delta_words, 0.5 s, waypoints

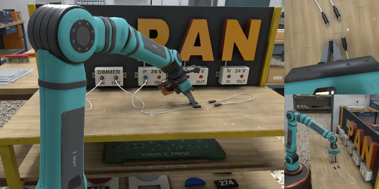R 236 424 993, 53 85 9, 17 0 -98, 11. Camera 440, 0 37 93, 100 -1 0

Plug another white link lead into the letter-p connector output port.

R left 2 up 30 near 4 cw 9 close 11
